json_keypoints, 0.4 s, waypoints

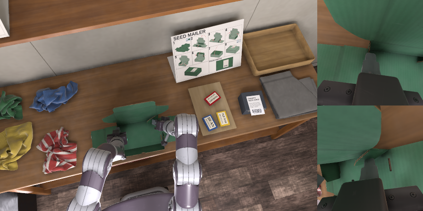R 521 -171 49, 55 45 -71, -2 -84 -55, 0. L 511 31 82, 69 -5 -72, -8 -100 -1, 0. Base. Camera 95 -93 1390, 36 -9 -93, -24 -97 0
{"right": {"points": [455.5, -224.4, 133.5, 521.4, -162.4, 54.0, 520.9, -179.2, 43.1]}, "left": {"points": [427.4, 37.1, 168.2, 509.9, 21.5, 81.9, 511.4, 41.4, 82.1]}, "base": [0.0, 0.0, 0.000]}

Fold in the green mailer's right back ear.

{"right": {"points": [446.5, -224.1, 155.7, 512.5, -162.6, 75.9, 512.0, -179.4, 65.1]}, "left": {"points": [428.0, 37.0, 165.0, 509.9, 21.4, 78.1, 511.4, 41.3, 78.3]}, "base": [0.1, 0.0, 0.000]}
